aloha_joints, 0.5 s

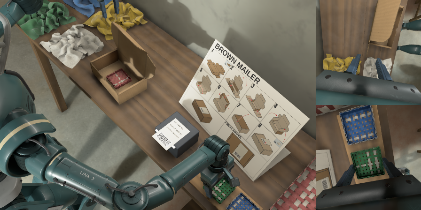R joints 83 74 -91 71 -102 81 -91, 450 -601 27, 0 -22 -98, -100 0 0, 79. L joints 103 10 -85 31 102 -106 -72, 609 140 226, -9 -17 -98, -99 13 7, 45. Torso joints 311. Base. Camera 8 -779 1094, 40 43 -81, 73 -68 0
[1.794, 0.173, -1.489, 0.541, 1.780, -1.842, -1.264, 0.41, 1.451, 1.289, -1.596, 1.243, -1.780, 1.421, -1.587, 0.72, 0.311, 0.000, 0.000, 0.000]

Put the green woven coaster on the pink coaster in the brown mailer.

[1.794, 0.173, -1.489, 0.540, 1.780, -1.842, -1.265, 0.41, 1.584, 1.327, -1.500, 1.460, -1.792, 1.642, -1.585, 0.67, 0.311, 0.000, 0.000, 0.000]
